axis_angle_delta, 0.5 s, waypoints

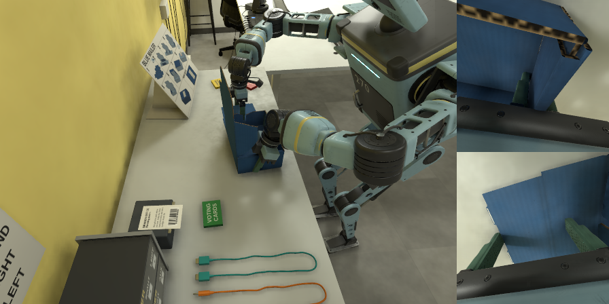R 538 -230 813, 0 2 -100, 0 100 2, 104. L 556 120 818, 33 -2 -94, 1 100 -1, 14. Base. Camera 748 733 1527, -11 -70 -70, -98 18 -3

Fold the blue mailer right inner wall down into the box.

right position: 0.1 0.8 -0.2; rotation: -1.00 0.00 0.00 15.1; gripper: 10.1
left position: 0.2 0.0 -1.1; rotation: 0.30 -0.94 0.12 1.0; gripper: 1.4
base: 0.0 0.0 0.0
